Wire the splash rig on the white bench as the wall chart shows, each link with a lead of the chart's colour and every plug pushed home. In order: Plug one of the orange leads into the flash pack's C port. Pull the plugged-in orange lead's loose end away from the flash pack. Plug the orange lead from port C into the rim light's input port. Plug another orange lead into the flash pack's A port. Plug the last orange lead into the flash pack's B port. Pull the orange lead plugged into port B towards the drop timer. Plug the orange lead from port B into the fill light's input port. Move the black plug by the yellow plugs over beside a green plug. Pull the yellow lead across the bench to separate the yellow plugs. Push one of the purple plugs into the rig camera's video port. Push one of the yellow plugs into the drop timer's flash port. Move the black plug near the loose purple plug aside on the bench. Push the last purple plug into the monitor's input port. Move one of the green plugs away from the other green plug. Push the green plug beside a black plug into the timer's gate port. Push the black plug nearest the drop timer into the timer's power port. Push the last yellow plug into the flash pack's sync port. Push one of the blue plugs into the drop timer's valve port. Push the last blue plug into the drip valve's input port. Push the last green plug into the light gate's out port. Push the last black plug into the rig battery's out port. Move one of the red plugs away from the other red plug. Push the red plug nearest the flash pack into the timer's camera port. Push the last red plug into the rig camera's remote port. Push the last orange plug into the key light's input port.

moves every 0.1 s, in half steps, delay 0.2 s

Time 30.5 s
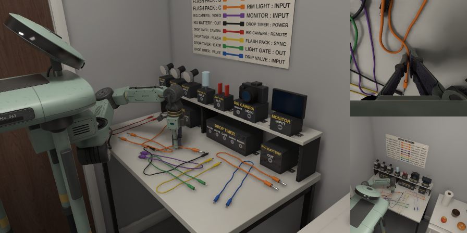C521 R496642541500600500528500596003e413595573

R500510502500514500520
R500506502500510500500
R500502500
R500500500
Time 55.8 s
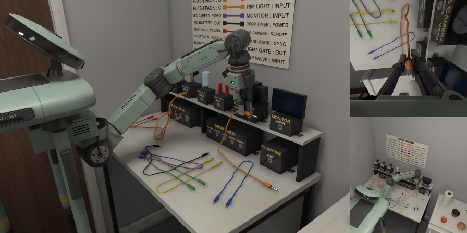C521 R560582493513599507581485557012e482564527

R425492598e426506572
R425498600e422508568
R425500600e419508562
R425502598e416508553
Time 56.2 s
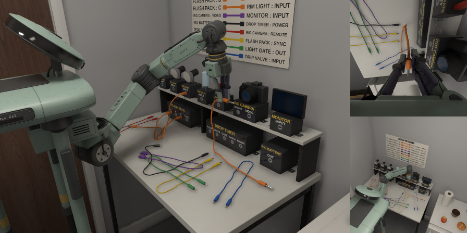C521 R543577513513599507581485557012e466563544

R425506598500498502500e412510547
R425508598500492502500e411510539
R423510596500478502500e412508531
R421514594500462502500e413508525
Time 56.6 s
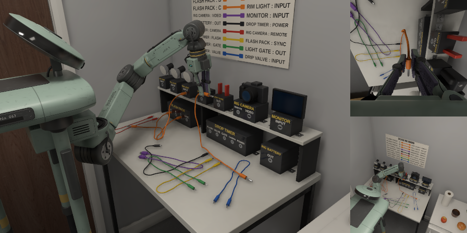C521 R526577535513599507581486557012e447565556

R417520596498450504500e412506517
R417522594495444506500e417504509
R418524588493444505500e425508506
R418530586493444505500e427512506
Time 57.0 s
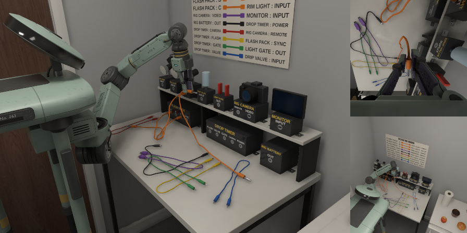C521 R509580556510599508563487577012e427567562

R418534584493444505500e429516504
R417538583492442503500e431518503
R418544584492442501500e434524501
R425548582494444501500e442526500
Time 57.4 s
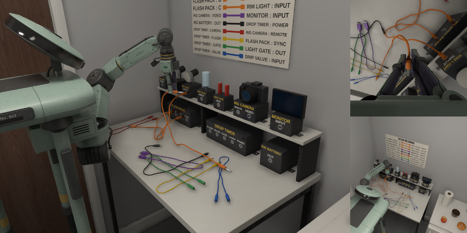C521 R491586575504600506526494596012e410570563

R433560583496444502500e448528500
R445570579498446500500e459530504
R466584573498444500500e473534507
R493596564500446500500e494538515
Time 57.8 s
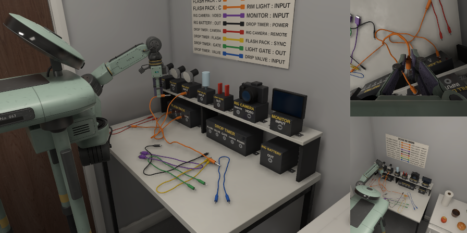C521 R474598593502600501482499598012e397576564

R523604551502458500500e512540521
R544602537502474500500e526540523
R545582527502488500500e532536522
R538562520e526530517
